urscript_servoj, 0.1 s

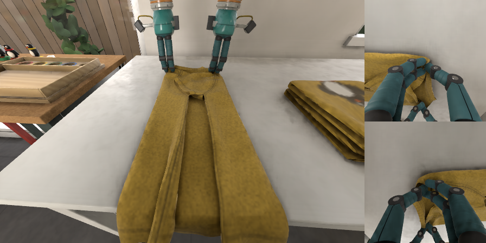R joints 101 32 -78 51 -87 80 40, 625 -79 33, -3 7 -100, -100 0 3, 0, tips 0 -3 143, 12 8 145, -12 -1 144. L joints 98 28 -68 48 -95 85 39, 629 72 33, -4 -7 -100, 100 0 -4, 0, tips 0 7 146, 12 -7 146, -12 -6 146. Torso joints 424. Base. Head 3 42. Camera 185 5 184, 74 4 -67, 5 -100 0
servoj([1.7619, 0.5514, -1.3566, 0.8950, -1.5166, 1.4020, 0.7050]) # right
rq_move(255) # right
set_thumb([0.000, -0.003, 0.143]) # right
set_index([0.012, 0.008, 0.145]) # right
set_middle([-0.012, -0.001, 0.144]) # right
servoj([1.7117, 0.4939, -1.1951, 0.8316, -1.6564, 1.4795, 0.6844]) # left
rq_move(255) # left
set_thumb([0.000, 0.007, 0.146]) # left
set_index([0.012, -0.007, 0.146]) # left
set_middle([-0.012, -0.006, 0.146]) # left
set_torso([0.424])
set_base([0.000, 0.000, 0.0000])
set_head([0.0538, 0.7345])

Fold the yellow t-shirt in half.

servoj([1.7727, 0.5955, -1.3552, 0.9843, -1.5283, 1.3947, 0.7559]) # right
set_thumb([0.000, 0.017, 0.131]) # right
set_index([0.012, -0.010, 0.137]) # right
set_middle([-0.012, -0.015, 0.136]) # right
servoj([1.7153, 0.5441, -1.1946, 0.9431, -1.6705, 1.4755, 0.7492]) # left
set_thumb([0.000, -0.018, 0.131]) # left
set_index([0.012, 0.013, 0.137]) # left
set_middle([-0.012, 0.014, 0.136]) # left
